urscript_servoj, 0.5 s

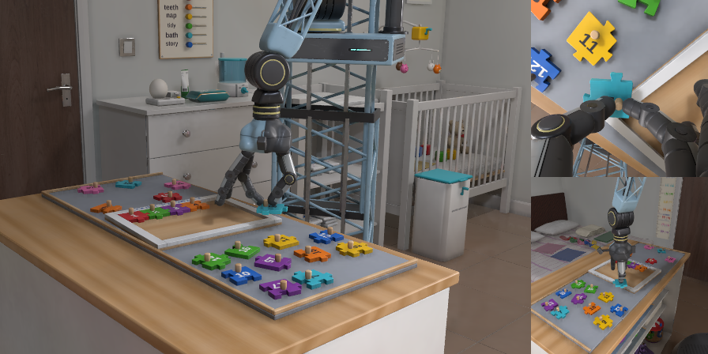R joints -26 58 -28 115 68 26 26, 626 26 93, 0 0 -100, 16 -99 0, 7, tips 0 -17 175, 30 97 176, 0 13 177, -30 94 176. Torso joints 765. Base. Camera 1973 451 480, -93 -29 -24, -30 95 1
servoj([-0.4571, 1.0121, -0.4942, 2.0006, 1.1798, 0.4544, 0.4523])
rq_move(244)
set_thumb([0.000, -0.017, 0.175])
set_index([0.030, 0.097, 0.176])
set_middle([0.000, 0.013, 0.177])
set_ring([-0.030, 0.094, 0.176])
set_torso([0.765])
set_base([0.000, 0.000, 0.0000])

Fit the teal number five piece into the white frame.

servoj([-0.2237, 0.9639, -0.4525, 2.2029, 1.4927, 0.3707, 0.3319])
rq_move(255)
set_thumb([0.000, -0.010, 0.172])
set_middle([0.000, 0.004, 0.173])
set_torso([0.766])
set_base([0.000, 0.000, -0.0004])
